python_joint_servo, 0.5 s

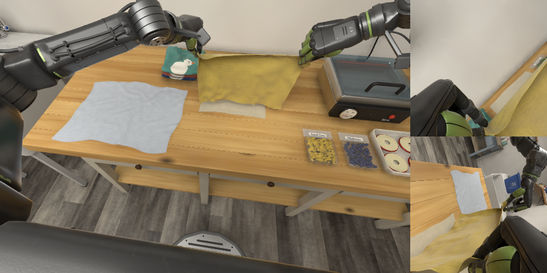R joints 78 39 -57 61 113 -80 -102, 623 -201 1087, 45 25 -85, -37 93 8, 0, tips 14 40 126, 17 51 125, 7 45 63, -10 43 56, -22 42 51. L joints 83 40 -77 100 44 -57 53, 628 107 1090, 32 -11 -94, -90 26 -34, 0, tips 13 -38 125, 18 -50 125, 7 -45 63, -10 -43 56, -22 -42 51. Torso joints 470. Base. Head 8 56. Camera 107 10 1427, 54 8 -83, 14 -99 0
right.servo_j([1.355, 0.678, -1.000, 1.069, 1.972, -1.404, -1.779])
right.gripper.move(0.000)
right.move_thumb(0.014, 0.040, 0.126)
right.move_index(0.017, 0.051, 0.125)
right.move_middle(0.007, 0.045, 0.063)
right.move_ring(-0.010, 0.043, 0.056)
right.move_little(-0.022, 0.042, 0.051)
left.servo_j([1.442, 0.697, -1.351, 1.742, 0.761, -1.002, 0.917])
left.gripper.move(0.000)
left.move_thumb(0.013, -0.038, 0.125)
left.move_index(0.018, -0.050, 0.125)
left.move_middle(0.007, -0.045, 0.063)
left.move_ring(-0.010, -0.043, 0.056)
left.move_little(-0.022, -0.042, 0.051)
torso.move(0.470)
base.move(0.000, 0.000, 0.000)
head.move(0.141, 0.977)

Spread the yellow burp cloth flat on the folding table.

right.servo_j([1.242, 0.745, -1.030, 1.216, 1.975, -1.365, -1.720])
right.move_thumb(0.017, 0.063, 0.118)
right.move_index(0.021, 0.032, 0.117)
right.move_middle(0.006, 0.044, 0.063)
right.move_ring(-0.011, 0.043, 0.056)
right.move_little(-0.021, 0.042, 0.051)
left.servo_j([1.353, 0.740, -1.397, 1.851, 0.667, -1.029, 1.015])
left.move_thumb(0.016, -0.051, 0.121)
left.move_index(0.019, -0.039, 0.121)
left.move_little(-0.021, -0.041, 0.051)
head.move(0.139, 0.976)
